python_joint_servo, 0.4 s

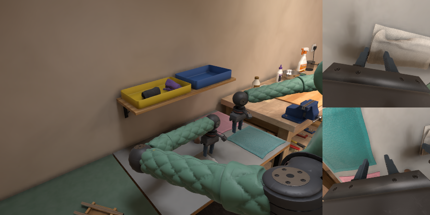R joints 95 65 -104 124 85 -80 59, 629 -322 133, 1 0 -100, 0 100 0, 46. L joints 76 18 -92 103 75 -93 89, 659 -101 43, 0 12 -99, -4 99 12, 43. Torso joints 651. Camera -49 678 856, 75 -50 -43, -57 -82 -6
right.servo_j([1.655, 1.139, -1.824, 2.158, 1.489, -1.398, 1.023])
right.gripper.move(0.046)
left.servo_j([1.331, 0.309, -1.613, 1.803, 1.307, -1.630, 1.547])
left.gripper.move(0.043)
torso.move(0.651)

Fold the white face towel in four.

right.servo_j([1.653, 1.138, -1.825, 2.157, 1.486, -1.395, 1.024])
left.servo_j([1.308, 0.297, -1.630, 1.782, 1.280, -1.610, 1.544])
torso.move(0.653)
